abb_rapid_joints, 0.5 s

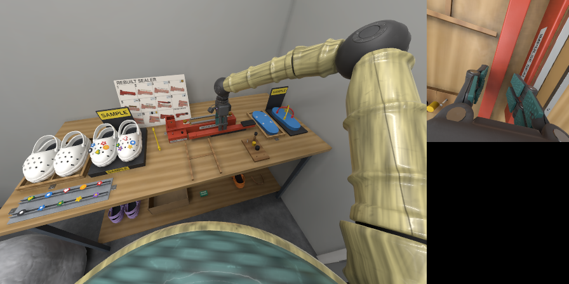R joints 118 14 48 87 -57 -61 -56, 809 10 77, 0 0 -100, 94 34 0, 49. Torso joints 578. Base. Camera 131 6 609, 70 5 -71, 7 -100 0
MoveAbsJ [117.7,14.2,48.5,87.3,-57.2,-61.2,-55.6], vmax, fine, tool0;
g_MoveTo 49.2;
Set_torso [578.0];
Set_base [0.0,0.0,0.0];

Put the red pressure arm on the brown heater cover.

MoveAbsJ [116.6,13.8,47.3,87.8,-58.0,-59.3,-55.1], vmax, fine, tool0;
Set_base [0.1,0.0,0.0];
